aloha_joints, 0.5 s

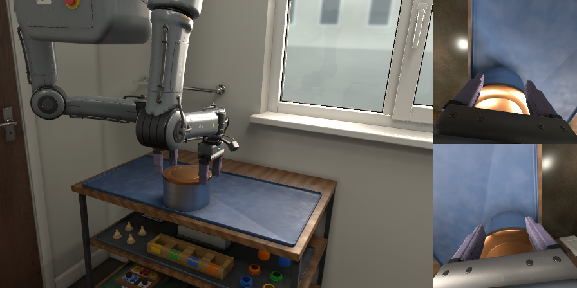R joints -17 0 -5 104 -21 -88 -66, 318 -177 116, -1 4 -100, -100 -2 1, 79. L joints -4 2 -43 93 13 -89 -58, 314 3 118, 0 -1 -100, 100 3 0, 79. Torso joints 703. Base. Camera -654 -726 576, 84 46 -29, 49 -87 3
[-0.062, 0.037, -0.749, 1.624, 0.225, -1.546, -1.020, 0.84, -0.297, 0.003, -0.091, 1.821, -0.361, -1.528, -1.144, 0.84, 0.703, 0.000, 0.000, 0.000]

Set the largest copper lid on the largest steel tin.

[-0.087, 0.042, -0.722, 1.656, 0.216, -1.531, -1.032, 0.83, -0.304, -0.018, -0.055, 1.833, -0.382, -1.531, -1.173, 0.83, 0.703, 0.000, 0.000, 0.000]
